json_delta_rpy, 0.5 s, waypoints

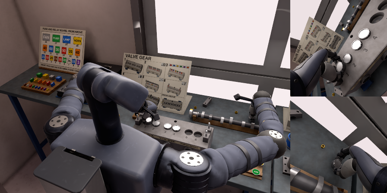R 737 -364 26, 0 0 -100, 100 2 0, 28, tips 14 25 124, 23 67 125, 5 67 126, -10 43 56, -22 42 51. L 436 87 119, 6 26 -96, -97 24 0, 28, tips 14 -26 124, 24 -69 125, 6 -69 125, -10 -43 56, -22 -42 51. Base. Camera -323 -330 874, 71 39 -58, 43 -90 -8

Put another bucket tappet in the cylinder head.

{"right": {"position": {"x": -6.7, "y": 5.8, "z": 27.7}, "rotation": {"roll": 0.1, "pitch": 0.0, "yaw": 0.0}, "grip": 0.13, "thumb": {"thumb_x": 1.1, "thumb_y": 19.9, "thumb_z": -5.8}, "index": {"index_x": -1.1, "index_y": -8.9, "index_z": -2.4}, "middle": {"middle_x": 0.1, "middle_y": -9.5, "middle_z": -4.2}, "ring": {"ring_x": -0.2, "ring_y": 0.3, "ring_z": -0.2}, "little": {"little_x": 0.4, "little_y": 0.0, "little_z": 0.0}}, "left": {"position": {"x": -1.1, "y": -0.8, "z": -3.8}, "rotation": {"roll": 0.1, "pitch": 0.1, "yaw": -0.1}, "grip": 0.13, "thumb": {"thumb_x": 1.9, "thumb_y": -3.8, "thumb_z": -1.0}, "index": {"index_x": -0.4, "index_y": 3.1, "index_z": -1.1}, "middle": {"middle_x": 0.0, "middle_y": 2.3, "middle_z": -1.2}, "ring": {"ring_x": -0.1, "ring_y": -0.3, "ring_z": -0.2}, "little": {"little_x": 0.7, "little_y": 0.9, "little_z": 0.7}}}
